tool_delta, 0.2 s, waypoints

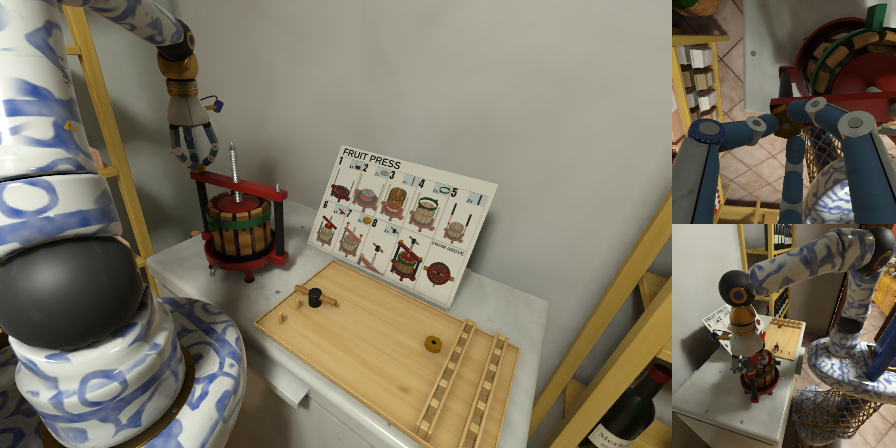R -318 261 713, 0 100 1, 53 1 -85, 21, tips 0 -15 143, 22 -1 144, -8 17 143. Base. Camera 514, 3 50 87, 100 -5 0

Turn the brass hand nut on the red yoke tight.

R502501503499500501484t500505497i479497490m510487491 B500500500
